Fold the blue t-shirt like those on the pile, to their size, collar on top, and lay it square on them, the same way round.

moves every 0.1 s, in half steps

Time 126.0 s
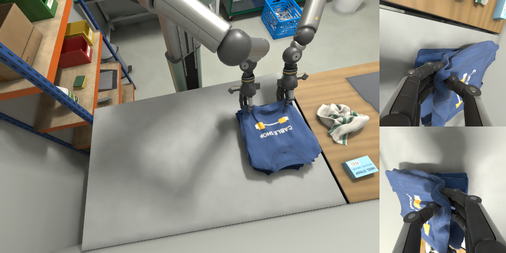C565 R552703363509585448486553584005t500493643i523507645m500515647r477509645e518594353 L600703371509585448515447416005t500506643i523493645m500483647r477490645e620595465

R496502509 L496500509
R496500505t500501499i500504501m500496498r500502500 L497500506t500499499i500497501m500504498r500498500
Rt500488501i500514502m500506499r500512501 Lt500513501i500487502m500495499r500489501
Rt500479502i500519502m500512500r500518501 Lt500522502i500481502m500490500r500483502
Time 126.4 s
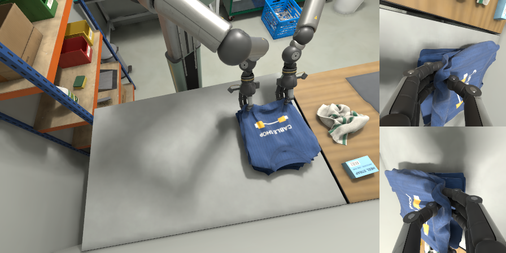C565 R551703364509585448486553584006t500492643i523508645m500515647r477510646e518594354 L600703373509585448515447416006t500507643i523492645m500483647r477489645e620595465

Rt500478502i500518501m500513500r500518501 Lt500523502i500481501m500489500r500484501
Rt500484501i500511500r500511500 Li500488500
Rt500492500m500504500 Lt500508500i500495500
Rr500501500
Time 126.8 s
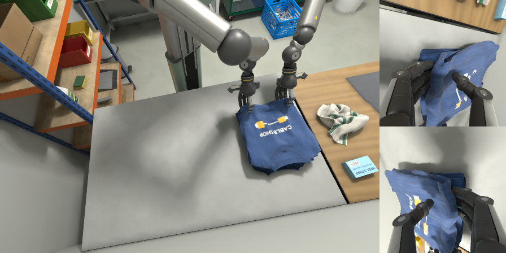C565 R551703364509585448486553584039t500471645i523527647m500528647r477528646e518594354 L600703373509585448515447416038t500529645i523472647m500472647r477473647e620595465

R496498502 L496498502
R496498509503500501500 L496498509502500499500
R494498519504500500500 L493496517504500500500
R494496522507500501500 L494494522507500501500
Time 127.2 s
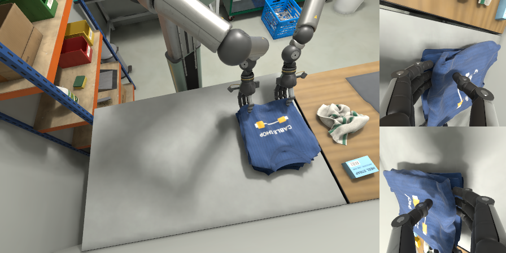C565 R551703366509586449486552584040t500470645i523528647m500528647r477528647e518594354 L600703374509585449514448416039t500529645i523472647m500472647r477472647e621594466

R495492523507500501500 L494492522508500502500
R494490522507500501500 L495492521510500501500
R494490522510500501500 L495490521510500501500
R493488517510500501500 L494486519510500501500
